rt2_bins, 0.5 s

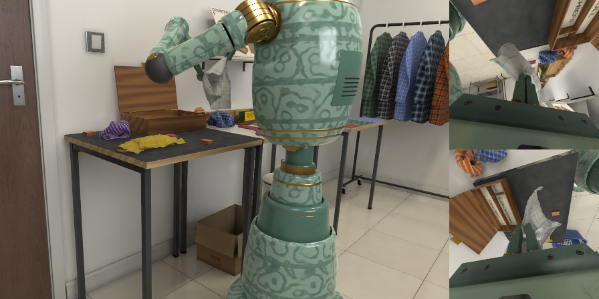R 447 -105 1156, 28 24 -93, -96 3 -28, 9. L 447 69 1083, 7 -68 -73, 90 -28 34, 2. Base. Camera -597 1108 1094, 64 -74 -22, -75 -66 4

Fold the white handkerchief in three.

0 126 129 137 114 124 125 240 128 130 122 120 136 136 248 128 128 128
